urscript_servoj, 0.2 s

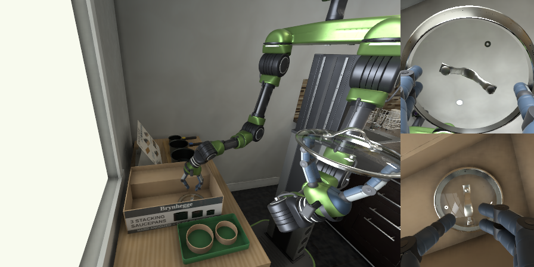R joints -10 9 84 -29 -65 -131, 576 -181 117, 0 0 -100, -84 54 0, 29, tips 0 -24 145, 12 23 147, -12 23 146. L joints 10 10 87 -140 -84 85, 514 370 590, 0 0 100, -17 99 0, 122, tips 0 72 147, 12 -67 149, -12 -68 149. Torso joints 782. Base. Camera 923 515 768, -44 -80 -40, -88 47 3
servoj([-0.1778, 0.1621, 1.4641, -0.5069, -1.1296, -2.2903]) # right
rq_move(196) # right
set_thumb([0.000, -0.024, 0.145]) # right
set_index([0.012, 0.023, 0.147]) # right
set_middle([-0.012, 0.023, 0.146]) # right
servoj([0.1755, 0.1827, 1.5152, -2.4374, -1.4721, 1.4914]) # left
rq_move(8) # left
set_thumb([0.000, 0.072, 0.147]) # left
set_index([0.012, -0.067, 0.149]) # left
set_middle([-0.012, -0.068, 0.149]) # left
set_torso([0.782])
set_base([0.000, 0.000, 0.0000])

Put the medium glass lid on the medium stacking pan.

servoj([-0.1961, 0.1936, 1.3273, -0.5390, -1.0440, -2.2220]) # right
rq_move(195) # right
servoj([0.1755, 0.1824, 1.5189, -2.4376, -1.4695, 1.4892]) # left
rq_move(0) # left
set_thumb([0.000, 0.098, 0.131]) # left
set_index([0.012, -0.090, 0.138]) # left
set_middle([-0.012, -0.090, 0.138]) # left
set_base([0.000, 0.000, 0.0003])
